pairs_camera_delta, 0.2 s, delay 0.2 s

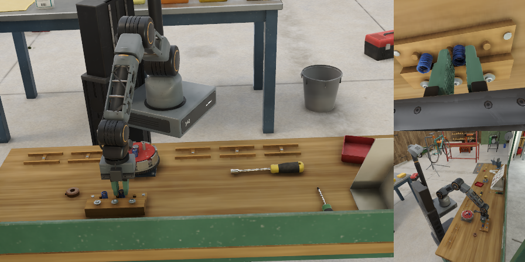R -222 169 1530, 4 87 49, 100 -3 -2, 18. Base. Camera 1740, -4 -87 -49

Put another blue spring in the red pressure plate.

position x=+0 y=-7 z=-4 grip=-18 | base forward=+0 left=+0 turn_left=+0.0
